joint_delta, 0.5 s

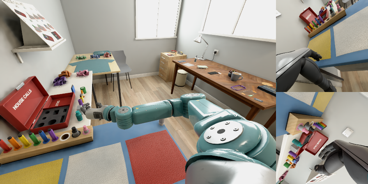R joints 49 61 -63 119 -19 -42 2, 584 -272 1043, 89 -42 -15, 43 90 0, 28, tips 15 25 124, 22 68 125, 4 68 125. L joints 0 7 -35 139 -19 -100 28, 332 105 886, -3 0 -100, -100 0 3, 96, tips 15 12 123, 21 -106 124, 4 -106 125. Torso joints 330. Base. Head -50 32. Camera 118 -69 1408, 55 -65 -53, -77 -64 0

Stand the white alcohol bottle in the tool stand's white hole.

R500499500500500499499501t500500500i500499500m500500500 L500500501501501501500500 B500500441 E501501
